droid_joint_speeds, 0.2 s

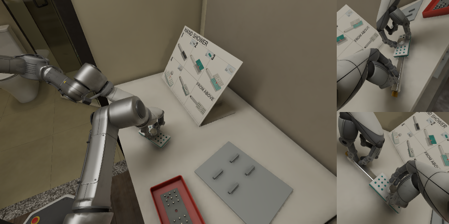R joints 41 32 -48 102 35 -70 28, 665 -80 47, 0 -2 -100, 83 55 -1, 40, tips 14 23 134, 26 79 136, 7 79 135, -11 44 69. L joints 43 36 -60 109 31 -66 42, 620 48 34, 0 0 -100, -83 55 0, 2, tips 17 -41 134, 26 -60 135, 7 -59 135, -11 -44 71. Torso joints 779. Base. Camera 521 -482 565, 34 62 -71, 85 -52 -5

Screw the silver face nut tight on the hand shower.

[0.46, 0.35, -0.19, -0.39, 1.97, 0.55, -2.40, 0.61, 0.000, 0.000, 0.000, 0.000, 0.000, 0.000, 0.000, 0.000, 0.000, 0.000, 0.000, 0.005, 0.00, 0.00, 0.00, 0.00, 0.00, 0.00, 0.00, 0.95, 0.000, 0.000, 0.000, 0.000, 0.000, 0.000, 0.000, 0.000, 0.000, 0.000, 0.000, 0.000, 0.000, 0.000, 0.000, 0.00]
